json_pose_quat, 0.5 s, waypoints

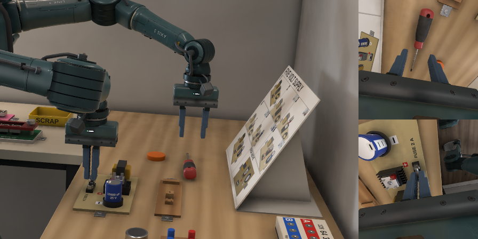R 347 -51 865, 0 0 -100, -100 9 0, 5. L 590 131 920, 0 0 -100, -100 3 0, 44. Base. Camera 425 -1329 1346, 8 96 -26, 99 -7 7
{"right": {"position": [0.347, -0.051, 0.865], "rotation": [0.002, -0.673, 0.740, 0.001], "gripper": 0.005}, "left": {"position": [0.590, 0.131, 0.920], "rotation": [0.002, 0.697, -0.717, -0.001], "gripper": 0.044}, "base": [0.000, 0.000, 0.000]}

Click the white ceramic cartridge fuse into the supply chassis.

{"right": {"position": [0.349, -0.050, 0.860], "gripper": 0.000}, "left": {"rotation": [0.003, 0.696, -0.718, -0.001]}}
